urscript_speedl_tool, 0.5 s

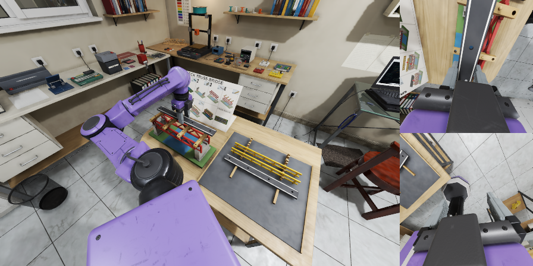R 427 304 -143, 0 100 0, 46 0 -89, 94. L -80 447 520, 1 100 -1, -56 0 -83, 39. Head 62 47. Camera 647, 0 73 68, 100 0 0

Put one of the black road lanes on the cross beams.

speedl(in_tool([0.000, 0.000, 0.000, 0.00, 0.00, 0.00]), a=5) # right
rq_move(0) # right
speedl(in_tool([-0.036, -0.003, 0.037, 0.00, 0.00, 0.00]), a=5) # left
rq_move(176) # left
set_head([0.00, 0.00])
